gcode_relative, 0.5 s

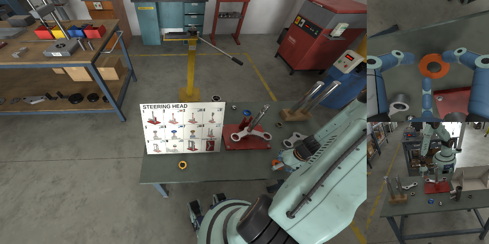R 140 -364 23, 0 0 -100, 81 59 0, 51, tips 0 -32 137, 31 15 136, -31 15 136. Base. Camera 45 192 734, 57 -14 -81, -24 -97 0

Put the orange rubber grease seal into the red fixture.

G91 G1 X-0.6 Y0.4 Z16.4 A0.0 B0.0 C0.0 S35.2
M100 (thumb) 0.0 1.1 -0.9
M100 (index) -1.7 -0.8 -0.3
M100 (middle) 0.9 -0.4 -0.2
